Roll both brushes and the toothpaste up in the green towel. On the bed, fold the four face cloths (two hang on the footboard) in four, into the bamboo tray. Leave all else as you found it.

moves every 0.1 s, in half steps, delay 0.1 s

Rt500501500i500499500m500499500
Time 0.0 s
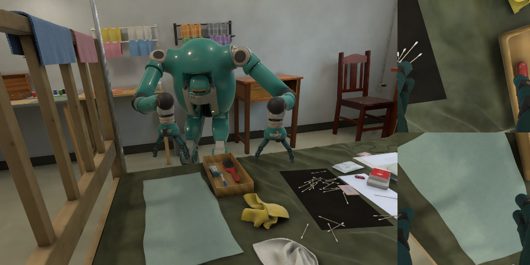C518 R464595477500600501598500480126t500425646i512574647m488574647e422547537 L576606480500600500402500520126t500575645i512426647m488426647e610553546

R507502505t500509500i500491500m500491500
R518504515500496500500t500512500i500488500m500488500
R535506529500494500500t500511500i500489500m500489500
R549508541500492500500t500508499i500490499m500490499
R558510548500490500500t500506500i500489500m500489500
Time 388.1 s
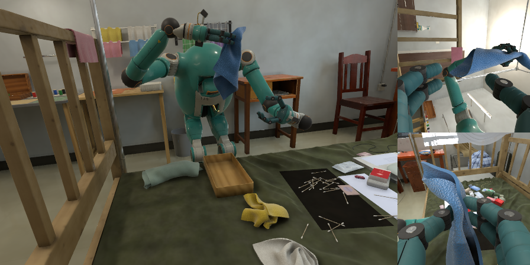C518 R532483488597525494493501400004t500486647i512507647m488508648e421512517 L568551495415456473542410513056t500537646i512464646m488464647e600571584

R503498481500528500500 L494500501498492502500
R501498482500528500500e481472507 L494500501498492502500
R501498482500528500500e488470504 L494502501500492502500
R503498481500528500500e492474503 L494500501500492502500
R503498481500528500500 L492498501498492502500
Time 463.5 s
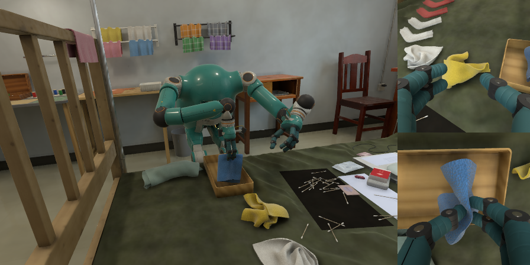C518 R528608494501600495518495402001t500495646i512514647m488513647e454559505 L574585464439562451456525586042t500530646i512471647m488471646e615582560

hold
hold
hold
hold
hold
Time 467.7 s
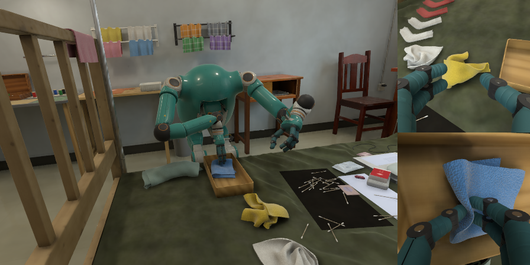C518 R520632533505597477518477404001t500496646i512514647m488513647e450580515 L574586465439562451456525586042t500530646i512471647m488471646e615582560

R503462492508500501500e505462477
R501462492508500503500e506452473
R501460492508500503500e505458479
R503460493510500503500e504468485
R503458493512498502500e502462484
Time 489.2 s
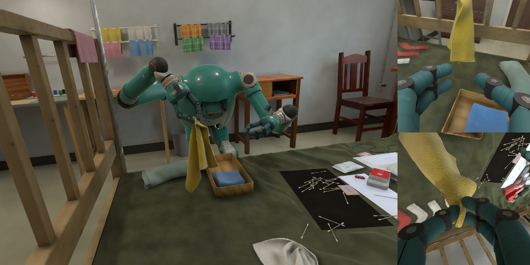C518 R494550457553581476581458541000t500488646i512505648m488505647e413537515 L549577485413524458457500590030t500524646i512477647m488477646e604602574

hold
hold
hold
hold
hold
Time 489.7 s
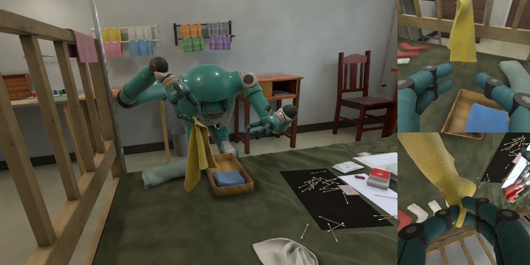C518 R494550457553581476581458541000t500488646i512505648m488505647e413537515 L549577485413524458457500590030t500524646i512477647m488477646e604602574

hold
hold
hold
hold
hold
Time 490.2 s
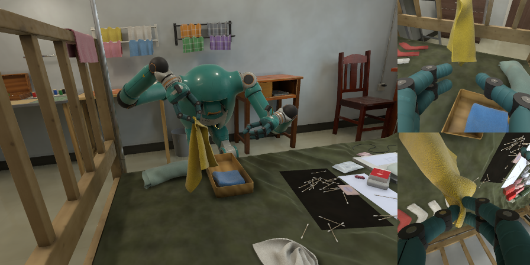C518 R494550457553581476581458541000t500488646i512505648m488505647e413537515 L549577485413524458457500590030t500524646i512477647m488477646e604602574

hold
R500498502500496500500 L493502497502502502500
R503498504500490500500 L485506494505504503500
R505496507500484500500 L476512489507504507500
R507494509500482500500 L472516486508506511500
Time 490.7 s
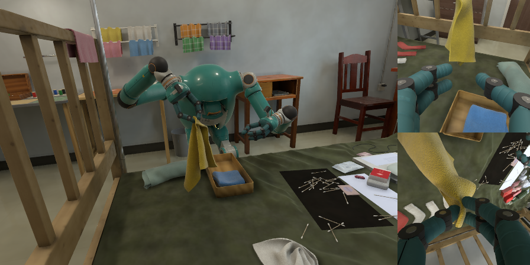C518 R494550458555581479579458546000t500488646i512505648m488505647e414537515 L546578484411523461459496591030t500524646i512477647m488477646e602601572

R507494509500480500500 L469518484510506511500
R505494509500478500500 L469518484510506511500
R505494509500478500500 L467518485510506511500
R507494509500480500500 L469516484510506511500
R507494509500480500500 L469518484510506511500
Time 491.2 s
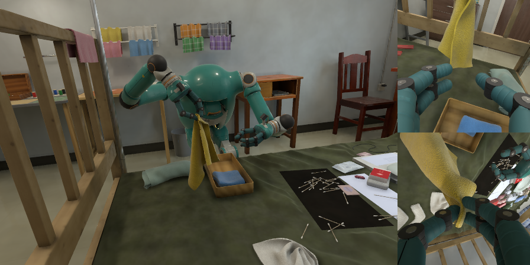C518 R496548461558581490568458560000t500488645i512505648m488505647e417537513 L538583480407516468465483592030t500524646i512477647m488477646e595601568

R507494509500480500500 L470518486510506511500
R507494509500480500500 L470516486509506509500
R507494507500482500500 L474514488507506507500
R505496505500488500500 L480512491505504507500
R503498504500492500500 L487508494505502505500
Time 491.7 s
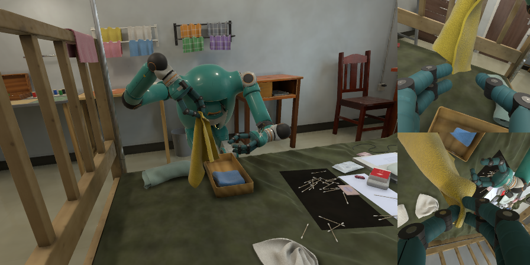C518 R498546463559581500558458570000t500488645i512505648m488505647e421537511 L530587476404510474472474593030t500524646i512477647m488477646e589600564

hold
hold
hold
hold
hold
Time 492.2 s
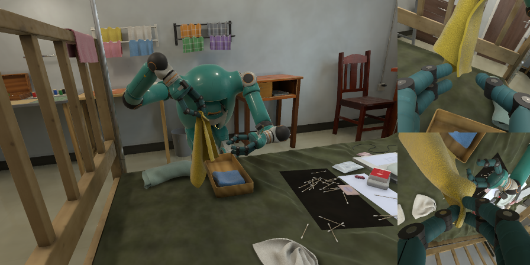C518 R498546463559581501556458571000t500488645i512505648m488505647e421537510 L530587476404510475473473592030t500524646i512477647m488477646e589600563

hold
hold
hold
hold
hold
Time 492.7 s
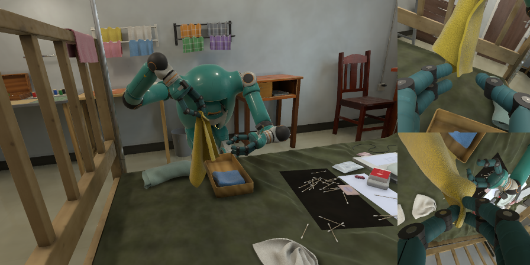C518 R498546463559581501556458571000t500488645i512505648m488505647e421537510 L530587476404510475473473592030t500524646i512477647m488477646e589600563

hold
hold
hold
hold
hold
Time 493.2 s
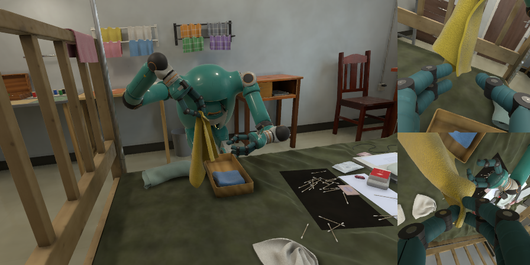C518 R498546463559581501556458571000t500488645i512505648m488505647e421537510 L530587476404510475473473592030t500524646i512477647m488477646e589600563

hold
hold
hold
hold
hold
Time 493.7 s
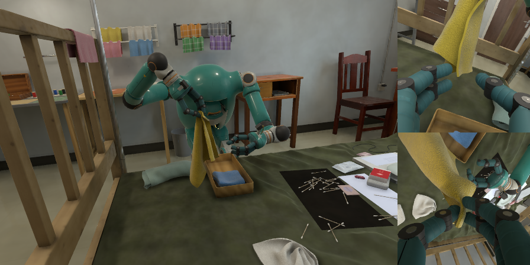C518 R498546463559581501556458571000t500488645i512505648m488505647e421537510 L530587476404510475473473592030t500524646i512477647m488477646e589600563

hold
hold
L492504497
L483508494
L473512492
L464514489
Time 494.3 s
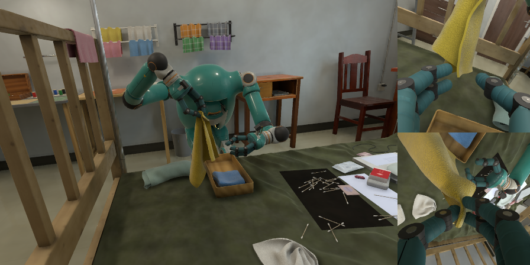C518 R498546463559581501556458571000t500488645i512505648m488505647e421537510 L528588475404510475473473592030t500524646i512477647m488477646e588600563

L458512490
L458512490
L458510488
L460508488
L462506491
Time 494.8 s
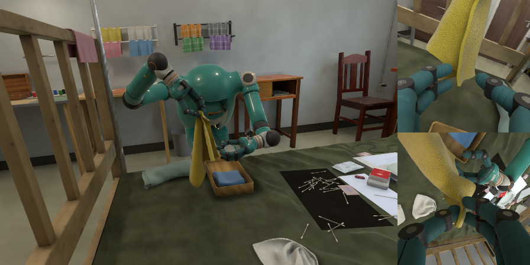C518 R498546463559581501556458571000t500488645i512505648m488505647e421537510 L518591472404510475473473592030t500524646i512477647m488477646e581599560

L467506493
L473504494
L481502495
hold
hold
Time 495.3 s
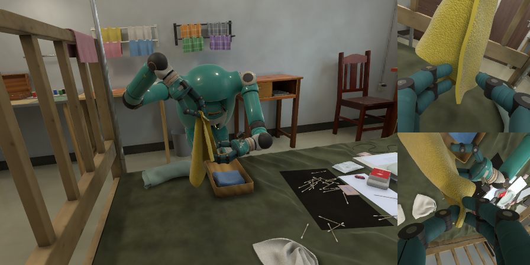C518 R498546463559581501556458571000t500488645i512505648m488505647e421537510 L509593470404510475473473592030t500524646i512477647m488477646e576598558

L500500500
hold
hold
hold
hold
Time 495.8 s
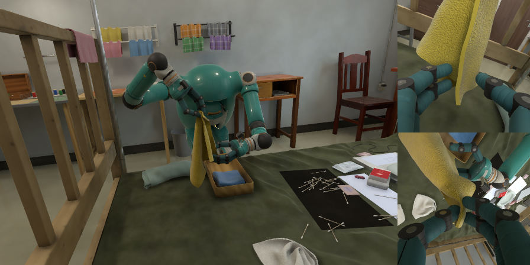C518 R498546463559581501556458571000t500488645i512505648m488505647e421537510 L509593470404510474473473592030t500524646i512477647m488477646e576598558

hold
hold
hold
hold
hold
hold
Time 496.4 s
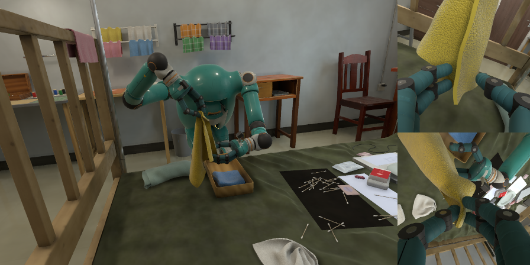C518 R498546463559581501556458571000t500488645i512505648m488505647e421537510 L509593470404510474473473592030t500524646i512477647m488477646e576598558

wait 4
Lt500497500i500502500m500502500
Lt500495500i500505500m500505500
Lt500495500
Lt500495500i500505500m500505500
Lt500495500i500505500m500505500
Lt500495500i500505500m500505500
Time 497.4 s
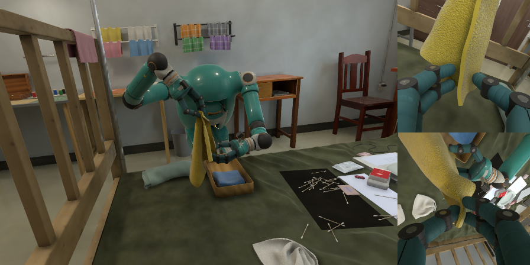C518 R498546463559581501556458571000t500488645i512505648m488505647e421537510 L509593470404510474473473592018t500518646i512483647m488483646e576598558

Lt500495500i500505500m500505500
Lt500495500i500505500m500505500
Lt500495500i500505500m500505500
Lt500495500i500505500m500505500
Lt500494500i500505500m500505500
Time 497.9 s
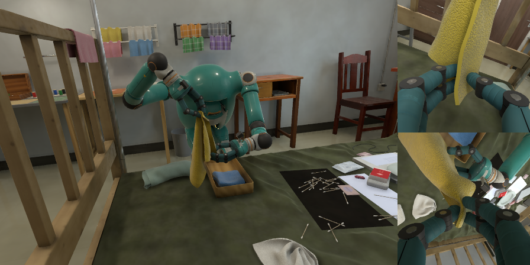C518 R498546463559581501556458571000t500488645i512505648m488505647e421537510 L509593470404510474473473592004t500511646i512490647m488490647e576598558

Lt500494500i500505500m500505500
Lt500493499i500506499m500506499
Lt500498499i500507499m500507499
Li500506498m500508498
Lt500494498i500504498m500504498
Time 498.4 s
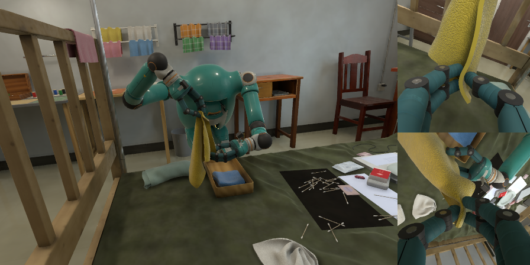C518 R498546463559581501556458571000t500488645i512505648m488505647e421537510 L509593470404510474473473592001t500510647i512492648m488492648e576598558

Lt500489496i500506497m500505497
Lt500486494i500508496m500508496
Lt500486494i500510496m500510496
hold
hold
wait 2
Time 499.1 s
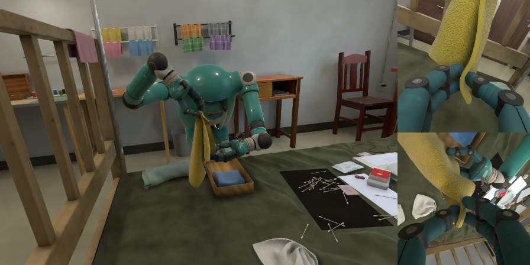C518 R498546463559581501556458571000t500488645i512505648m488505647e421537510 L509593470404510474473473592000t500509647i512492648m488492648e576598558

hold
hold
R498500498502504500500e494494503 L502496500499498496500
R495500495504512497500 L504492497499496492500
R490500489505520495500 L508488497496494486500
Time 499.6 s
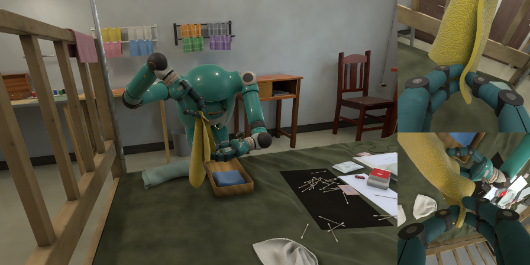C518 R498546463559581500558457569000t500488645i512505648m488505647e420537511 L509592470404512473471473592000t500509647i512492648m488492648e577598558

R488504486507526493500 L512486496495492482500
R486506484509528493500 L512484496497490480500
R486506486509530493500 L512484496497490480500
R486506486509530493500 L511484494497492482500
R486508484509528493500 L511484494497492482500
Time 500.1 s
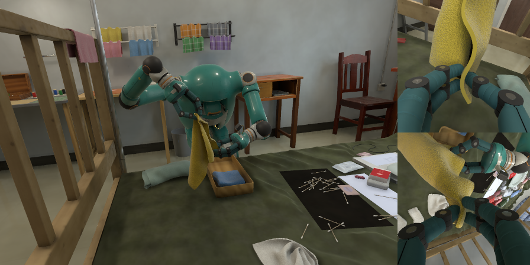C518 R494548458563577489571448547000t500488645i512505648m488506647e414538514 L513588469411528465459483590000t500509647i512492648m488492648e582597558

R486510484507528493500 L512482496497490480500
R486510484507530493500 L510484497495490481500
R484510486509530493500 L510484497495492481500
R484514484509528493500e476496518 L510484497497492480500
R484518484509528493500e480498515 L512482496497490480500
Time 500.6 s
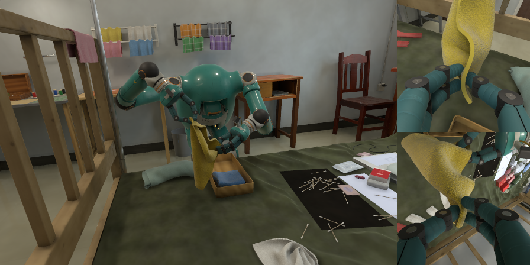C518 R490551454564574478577440522000t500488645i512504647m488506647e409538518 L516584468420542456450494586000t500508647i512492648m488492648e586594555

R484518484509530493500e482502515 L511484494497490480500
R486520484509530493500 L509484495497492480500
R486520486507528493500 L510484497497492482500
R488522488507528493500 L510486497497490480500
R490522487509530493500 L510484497495490481500
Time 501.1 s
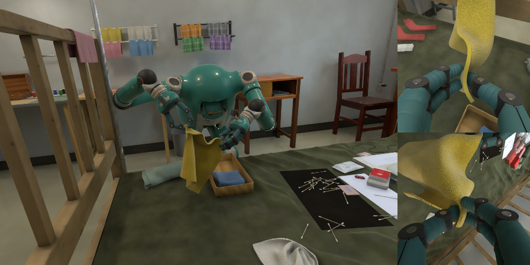C518 R487556450561572468576435499000t500488645i512504647m488506647e405539521 L519581466432553449443505582000t500508647i512492648m488492648e588590552

R492524487509530493500 L510484497497492480500
R492524487509528493500 L510484497497492480500
R492524487509528493500 L511484494497490480500
R492526489509530493500 L509484495497490480500
R494526489507530493500 L509484495497492480500
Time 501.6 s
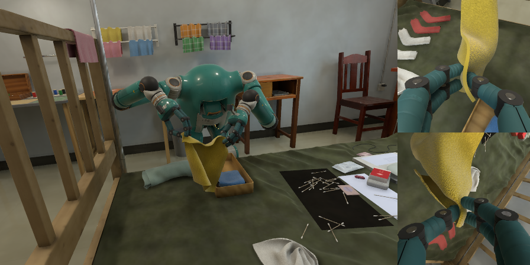C518 R484563446555572457567431471000t500488645i512504647m488506647e403541523 L522576465449563441438520576000t500508647i512492648m488492648e589583547

R497524490507530493500 L510484497495492481500
R499524492509528493500 L510484497495490481500
R499522492509528493500 L510486497497490480500
R501520492509530493500e505500495 L509484495497490482500
R503520492509530493500 L509486495497492480500
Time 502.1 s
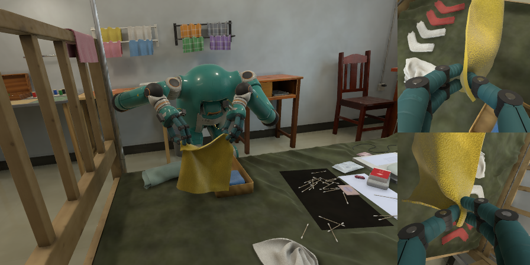C518 R483569444548572450553431451000t500488645i512504647m488506647e403542523 L525573464465568436436533570000t500508647i512492648m488492648e588578544

R503520492507530493500 L510484497497492480500
R503520492507528493500 L510486497497490480500e497472482
R505516493509526495500 L508486497497490482500e498472484
R505514495507524495500 L508488497498492484500
R504510497505518495500 L506490497498496488500
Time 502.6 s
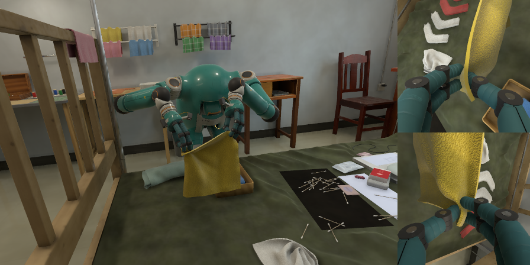C518 R484574441537574443532433433000t500488645i512503647m488506647e406545521 L528569462484571431438547563000t500508647i512492648m488491648e587570539

R502510498504512497500 L504496497499496492500
L502498498
R500500500500502500500
R500500500500502500500
hold
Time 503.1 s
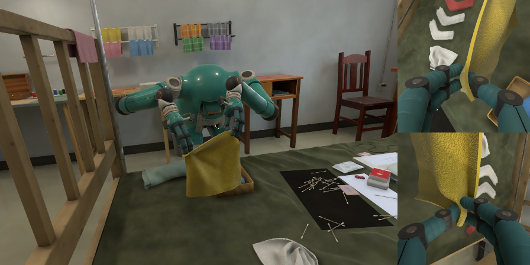C518 R485575441535574443527434430000t500488645i512503647m488506647e407546520 L529568462488571431438549562000t500508647i512492648m488491648e586569538

hold
hold
hold
hold
hold
